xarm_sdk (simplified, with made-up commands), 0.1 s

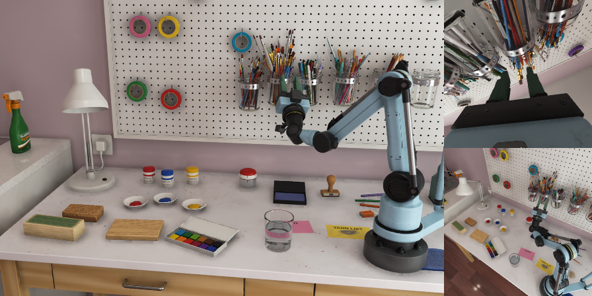R 461 -49 1200, 65 -48 59, 51 85 14, 36. Camera -556 1013 1455, 75 -58 -31, -61 -79 0
arm.set_servo_cartesian([460.5, -49.2, 1199.5, 13.3, 52.6, -20.1])
arm.set_gripper_position(328)

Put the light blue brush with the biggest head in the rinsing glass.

arm.set_servo_cartesian([474.0, -65.5, 1218.8, 13.2, 53.1, -19.7])
arm.set_gripper_position(149)
